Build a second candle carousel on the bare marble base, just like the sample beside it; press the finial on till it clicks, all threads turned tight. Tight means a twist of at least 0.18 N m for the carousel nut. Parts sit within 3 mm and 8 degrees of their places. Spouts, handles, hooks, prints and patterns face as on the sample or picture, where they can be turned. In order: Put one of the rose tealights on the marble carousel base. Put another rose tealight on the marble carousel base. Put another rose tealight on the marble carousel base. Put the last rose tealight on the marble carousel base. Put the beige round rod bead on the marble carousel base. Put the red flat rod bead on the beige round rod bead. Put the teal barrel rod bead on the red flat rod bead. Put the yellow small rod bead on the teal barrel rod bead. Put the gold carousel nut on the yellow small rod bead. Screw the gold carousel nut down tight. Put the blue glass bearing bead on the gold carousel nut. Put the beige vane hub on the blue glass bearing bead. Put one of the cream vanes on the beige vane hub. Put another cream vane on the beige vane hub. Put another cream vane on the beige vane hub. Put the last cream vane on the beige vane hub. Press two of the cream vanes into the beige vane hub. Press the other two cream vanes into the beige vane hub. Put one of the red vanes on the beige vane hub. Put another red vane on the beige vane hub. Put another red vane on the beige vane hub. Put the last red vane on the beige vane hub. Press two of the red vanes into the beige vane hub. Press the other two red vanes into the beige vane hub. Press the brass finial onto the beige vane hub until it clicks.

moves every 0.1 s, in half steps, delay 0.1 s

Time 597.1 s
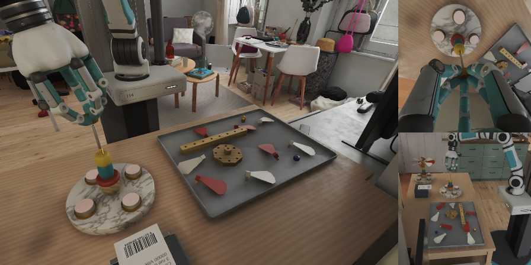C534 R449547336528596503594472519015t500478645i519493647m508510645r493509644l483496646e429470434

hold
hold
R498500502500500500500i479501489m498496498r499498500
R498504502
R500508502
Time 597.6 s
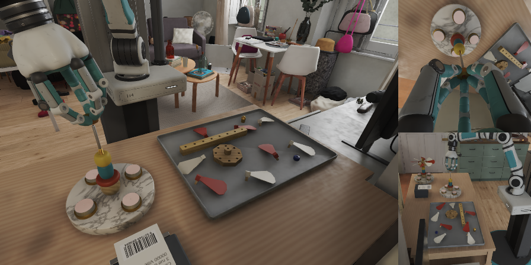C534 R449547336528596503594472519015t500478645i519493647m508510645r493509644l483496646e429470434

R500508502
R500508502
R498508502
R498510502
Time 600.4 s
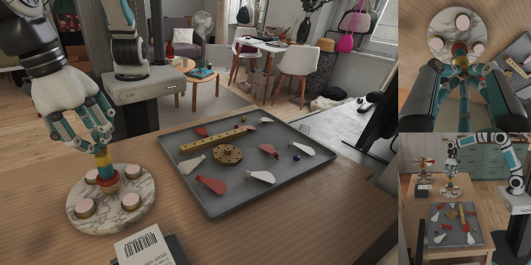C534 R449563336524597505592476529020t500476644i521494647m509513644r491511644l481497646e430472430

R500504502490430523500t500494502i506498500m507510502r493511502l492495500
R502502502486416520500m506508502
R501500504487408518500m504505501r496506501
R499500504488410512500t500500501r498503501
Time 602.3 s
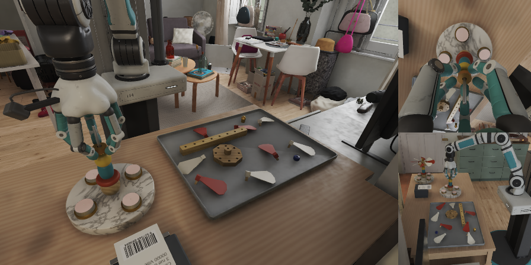C534 R449566336500600500505500600029t500476645i520493645m513518645r487518645l479493645e434471432

R500498502t500506498i493502497m495493497r505493497l508503497
Rt500509496i488504494m492490494r508490494l512504494
Rt500504498i494502497m496494497r505494497l507503497
Rt500506497i491503495m494492495r506492495l510504495
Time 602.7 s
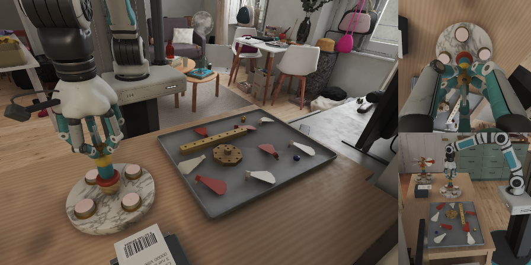C534 R449567336500600500505500600023t500480644i518494644m511516644r489516644l482494644e435471432

R498496500500508500500
R498498500500544500500r506491494l510504494
R498498502500582500500i490503494m494491494
R498496502500600500500t500507497i489504494m492490493r506488493l512503493
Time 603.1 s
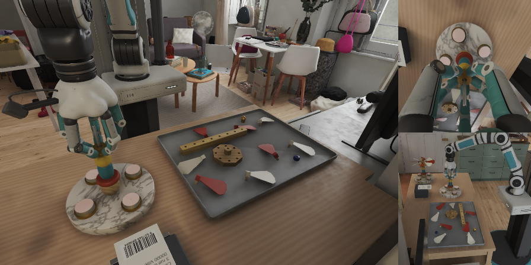C534 R449567336500600500528500596023t500480644i517494644m512515644r490516644l482494644e435472431

R498496502500602500500i489505494
R498496500498602500500
R498496500498604500500
R498496500500604500500
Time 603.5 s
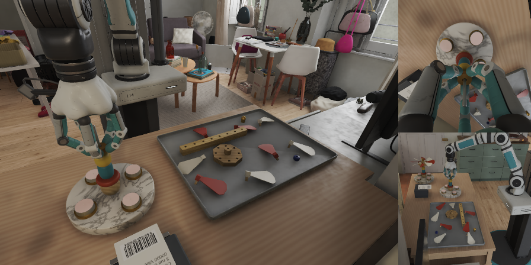C534 R449567336500600500587500549023t500480644i517494644m511515644r489516644l482494644e434471432

R498496500500602500500
R498498500500602500500
R498496502500602500500
R498496502500604500500
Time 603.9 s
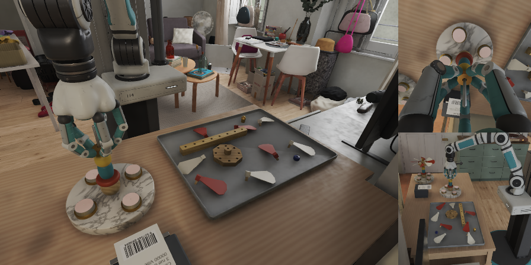C534 R449567336500600500593500464023t500480644i517494644m511515644r489516644l482494644e434471432

R498498500500604500500
R498496502500602500500
R498496502500602500500
R498498502500604500500
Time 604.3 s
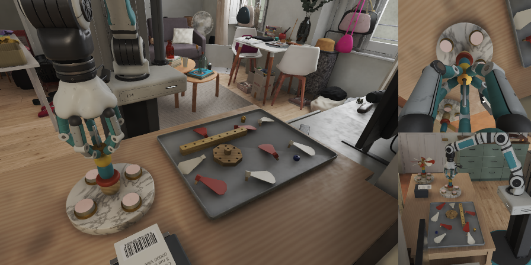C534 R449567336500600500549500413022t500480644i517494644m511515644r489515644l482494644e434471431

R498496502500604502500
R498496502500602502500
R498498502500602500500
R498496502498602500500
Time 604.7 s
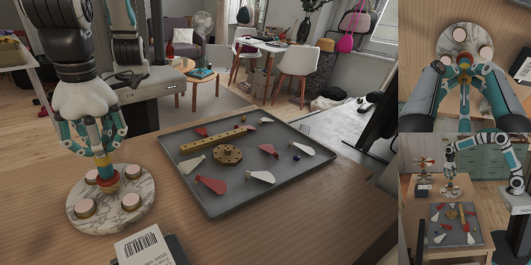C534 R449567336500600501463500407022t500480644i517494644m511515644r489515644l482494644e435472431

R498496502498602500500
R498496502500604500500
R498496502500604500500
R498498502500602500500t500507496i489506493r505489493l511505494
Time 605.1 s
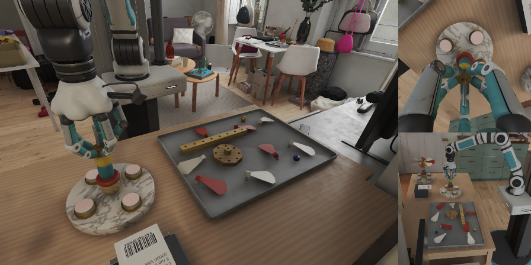C534 R449567336500600500412500452022t500480644i517494644m511515644r489515644l482494644e435472431

R498498502500602500500
R498496502500604500500
R500496502500604502500
R500496502500602502500
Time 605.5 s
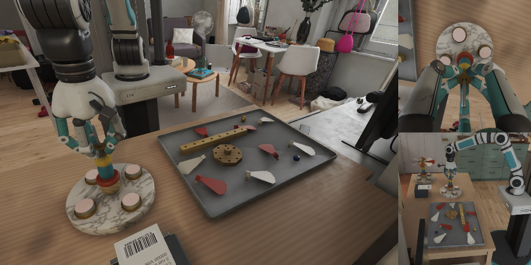C534 R449567336500600500404500528022t500480644i517494644m511515644r489515644l482494644e434472431

R500496502500602500500
R498496502498602500500
R498496502498596500500
R500496502500560500500
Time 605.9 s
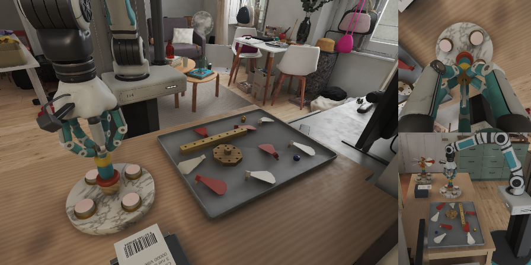C534 R449567336500600500451500587022t500480644i517495644m511515644r489515644l482494644e434471432

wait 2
R500496502500500500500
hold
Rt500505497i492504496m495492496r504491495l509504495
Rt500502499i497501498m498497498r501497498l503501498
Rt500499500i501500500m500501500r500501500l499500500
hold
Rt500499500m500500499r499500500
Rt500499500i501500500m500500499r499500500l499500500
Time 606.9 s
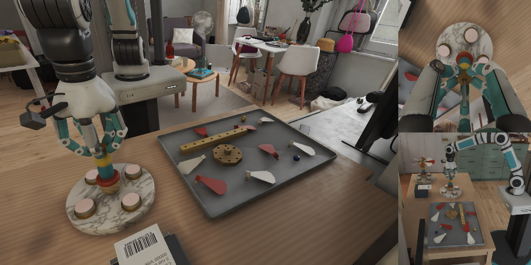C534 R449567336500600500466500594026t500479644i519494644m512517645r488517645l480493645e434471431

Rt500498500i502499500m502502500r498502500l498499500
Rl498499500
Ri502499500l498499500
Rt500497501i504499501m502503501r498503501l496499501
R498500502500494500500t500496502i505499502m503503502l496499502
R498500502500456500500i504499502m503503502r498503502l496499502
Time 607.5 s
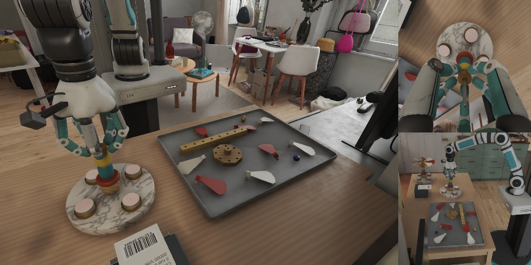C534 R449567336500600500466500594033t500475645i523493645m514520645r486520645l477492645e435471431

R500498502500418500500t500498501i503499501
R500498500500400500500r499502501
R500498500500398500500t500499500m501501500l499500500
R498498502500398500500
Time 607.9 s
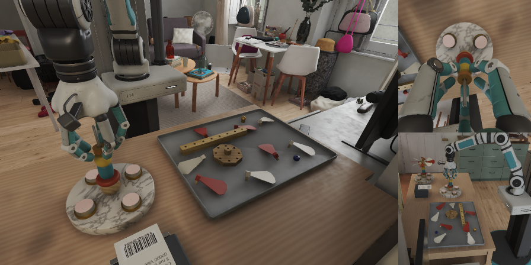C534 R449567336500600500418500557039t500473646i526492646m516522646r484522647l474491647e435472431

R498498502500396500500
R500498502500396498500
R500498502500398498500
R498498502500398500500
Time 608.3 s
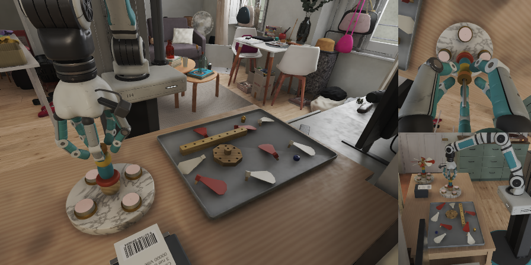C534 R449567336500600500402500482040t500472646i526492646m517523646r484523647l473491647e435472431

R498498502500398500500
R500498502500398500500
R500498502500398500500
R500498502500396500500
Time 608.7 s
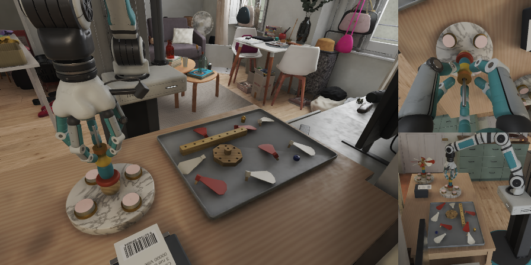C534 R449567336500600500443500418040t500472646i526492646m517523646r484523647l473491647e435471432

R498498500500396500500
R498498500500398500500
R500500502500398500500
R500500502500398500500
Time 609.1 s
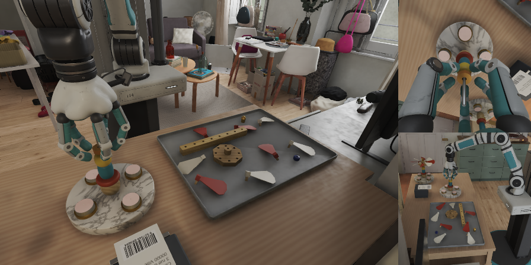C534 R449567336500600500517500402040t500472646i526492646m517523646r484523647l473491647e435471431

R500498502502398500500
R498498502502398500500
R498498502500396500500
R500498502500396500500
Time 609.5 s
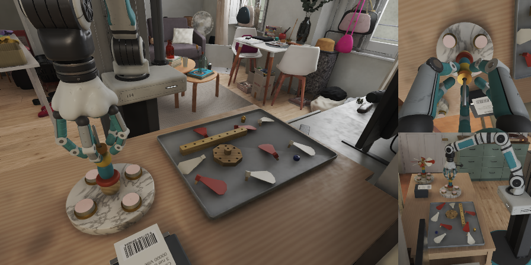C534 R449567336500600500587500451040t500472646i526492646m517523646r484523647l473491647e435472431

R500498502500398500500
R500498502500398498500
R498498502500398498500
R498498502500398500500
